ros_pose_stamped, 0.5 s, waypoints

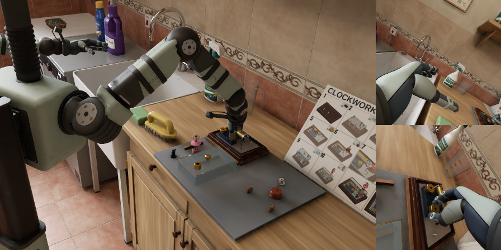R 527 -408 70, 0 1 -100, 97 24 0, 17, tips 11 24 104, 20 53 105, 6 54 105, -9 36 47. L 534 202 270, 19 -97 -15, -98 -19 0, 81, tips 13 10 103, 18 -89 104, 3 -89 105, -11 -90 102. Base. Camera -514 -808 761, 75 42 -51, 50 -86 3
right_pose: {position: {x: 0.5266, y: -0.4076, z: 0.0702}, orientation: {x: -0.617, y: -0.787, z: -0.004, w: 0.002}}
right_gripper: {position: 0.0169}
right_thumb: {thumb_x: 0.0114, thumb_y: 0.0237, thumb_z: 0.1039}
right_index: {index_x: 0.0203, index_y: 0.0526, index_z: 0.1048}
right_middle: {middle_x: 0.0056, middle_y: 0.0539, middle_z: 0.1052}
right_ring: {ring_x: -0.0088, ring_y: 0.0357, ring_z: 0.0469}
left_pose: {position: {x: 0.5344, y: 0.2016, z: 0.2705}, orientation: {x: 0.586, y: -0.481, z: 0.502, w: 0.417}}
left_gripper: {position: 0.0806}
left_thumb: {thumb_x: 0.0126, thumb_y: 0.0103, thumb_z: 0.1033}
left_index: {index_x: 0.0178, index_y: -0.0890, index_z: 0.1043}
left_middle: {middle_x: 0.0033, middle_y: -0.0895, middle_z: 0.1053}
left_ring: {ring_x: -0.0106, ring_y: -0.0901, ring_z: 0.1021}
base: {forward: 0.0000, left: 0.0000, turn_left: 0.000}

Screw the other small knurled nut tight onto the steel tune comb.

right_pose: {position: {x: 0.5266, y: -0.4078, z: 0.0705}, orientation: {x: -0.637, y: -0.771, z: -0.004, w: 0.002}}
right_gripper: {position: 0.0012}
right_thumb: {thumb_x: 0.0166, thumb_y: 0.0547, thumb_z: 0.0899}
right_index: {index_x: 0.0176, index_y: 0.0381, index_z: 0.0996}
right_middle: {middle_x: 0.0042, middle_y: 0.0365, middle_z: 0.0969}
right_ring: {ring_x: -0.0088, ring_y: 0.0353, ring_z: 0.0469}
left_pose: {position: {x: 0.5347, y: 0.2016, z: 0.2703}, orientation: {x: 0.586, y: -0.481, z: 0.502, w: 0.416}}
